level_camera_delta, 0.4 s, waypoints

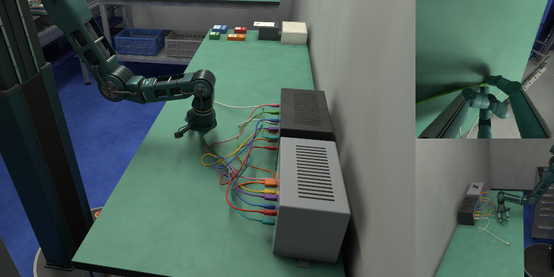R -37 627 1012, -12 70 71, -12 -72 69, 20, tips 0 29 106, 11 6 154, -11 6 154. Base. Camera 1488, -1 56 83, 100 1 0

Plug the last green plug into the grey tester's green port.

R505470490500500500485t500500499i485491492m515491491 B500500500
